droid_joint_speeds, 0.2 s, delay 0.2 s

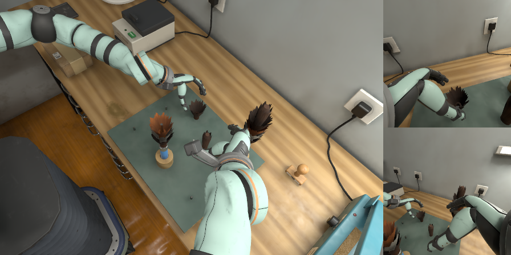R joints 75 89 -60 107 119 -44 53, 539 -238 282, -4 61 -79, 100 7 0, 80, tips 12 -7 104, 18 86 105, 3 85 105. L joints 77 30 -71 78 51 -58 121, 642 -29 104, 14 -55 -82, -97 -25 1, 70, tips 13 2 105, 18 -80 105, 3 -82 106. Torso joints 224. Base. Camera 336 -392 764, 32 38 -87, 82 -57 5

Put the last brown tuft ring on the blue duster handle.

[0.00, 0.00, 0.00, 0.00, 0.00, 0.00, 0.00, 0.01, 0.000, 0.000, 0.000, 0.000, 0.000, 0.000, 0.000, 0.000, 0.000, -0.03, -0.09, -0.01, -0.10, -0.07, 0.05, 0.00, 0.22, 0.000, -0.001, 0.000, 0.000, 0.007, 0.000, 0.000, 0.011, 0.005, 0.000, 0.000, 0.000, 0.00]
